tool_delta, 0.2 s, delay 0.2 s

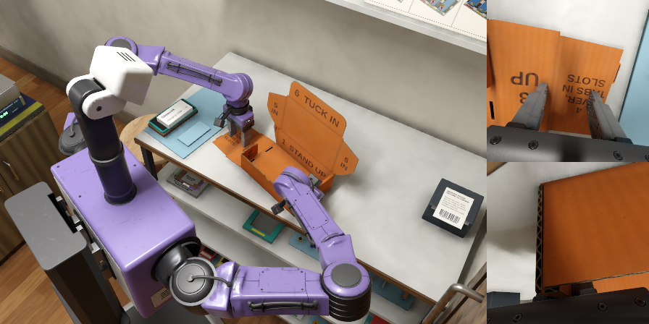R 210 1100 793, 43 79 44, -66 -6 75, 13. L -12 1115 1028, 3 100 -3, -65 4 76, 56. Base. Camera 1131, 0 77 64, 100 0 0

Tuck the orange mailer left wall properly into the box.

R500501502503499498495 L498501490504501500460
